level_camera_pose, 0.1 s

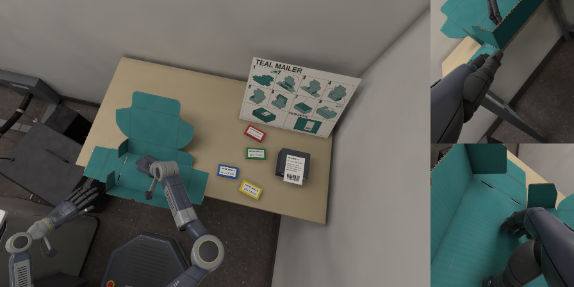R -275 1017 203, -1 100 0, -91 -1 42, 83, tips 15 -2 124, 21 95 126, 3 98 125, -13 97 121, -28 97 106. L -553 1045 49, 17 96 21, -61 27 -74, 29, tips 56 -104 74, 27 -143 97, 4 -153 102, -17 -145 97, -40 -123 85. Base. Camera 1883, 0 95 32, 100 0 0
R431754301499600500409499542083t500500500i500500500m500500500r500500500l500500500 L362761262517596521439527426029t500500500i500500500m500500500r500500500l500500500 B500500500

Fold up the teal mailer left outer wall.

R432757300500600500409500542082t500501501i500499500m500499501r500500501 L363773263517596522440528425030t501500500i501500500r499499500
